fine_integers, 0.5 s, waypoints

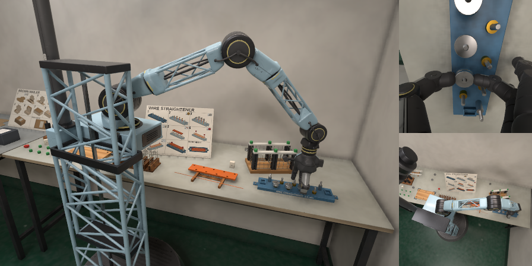R 356 -739 33, 0 0 -100, 99 12 0, 28, tips 0 -29 158, 30 95 177, 0 23 160, -30 95 176. Base. Camera -694 -687 653, 85 38 -36, 41 -91 2
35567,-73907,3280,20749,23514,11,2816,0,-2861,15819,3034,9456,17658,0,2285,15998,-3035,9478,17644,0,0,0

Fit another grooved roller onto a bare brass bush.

35570,-73941,3146,20732,23503,-4,3042,0,-2968,15815,3034,9422,17673,0,2381,15982,-3034,9443,17660,5,-3,-4
